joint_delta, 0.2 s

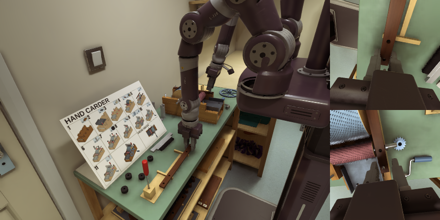R joints 8 2 75 89 -127 -3 115, 377 -223 151, 22 1 -98, 8 -100 1, 30. L joints -5 28 81 72 -9 -2 107, 304 168 22, 1 -1 -100, 100 6 1, 20. Torso joints 819. Base. Camera -5 752 581, 52 -70 -48, -82 -56 -7

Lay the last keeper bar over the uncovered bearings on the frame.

R506573410497510543488520 L500502496503498499502480 B500500500
